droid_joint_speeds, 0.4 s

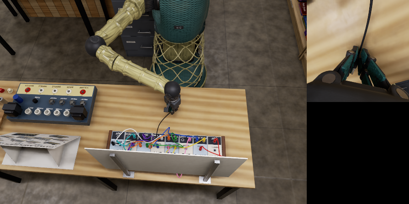R joints 100 29 79 97 99 82 108, 756 -12 866, -1 2 -100, -66 -76 -1, 12. Torso joints 528. Base. Camera 1381 20 2160, -46 -10 -88, -9 99 -7

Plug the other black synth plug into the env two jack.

[0.25, -0.01, 0.10, -0.04, 0.11, 0.23, -0.11, 1.00, 0.001, 0.000, 0.000, 0.000]
